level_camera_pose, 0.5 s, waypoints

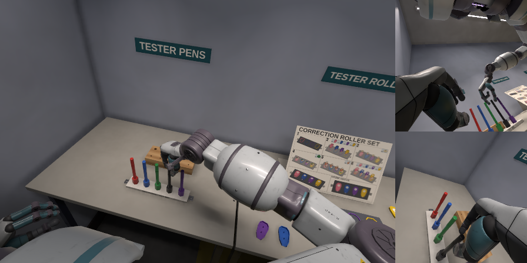R -63 592 529, -6 100 7, -60 -9 80, 13, tips 22 34 154, 23 82 155, 9 53 87. L -418 632 323, 74 26 62, -20 96 -17, 30, tips 22 -33 154, 30 -83 155, 6 -84 154. Base. Camera 1598, 5 60 80, 100 -8 0
R484648382494600507440491580013t500500500i500500500m500500500 L396658331574526562480596483030t500500500i500500500m500500500 B500500500

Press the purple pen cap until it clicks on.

R484638382494600507440491580013m500500505
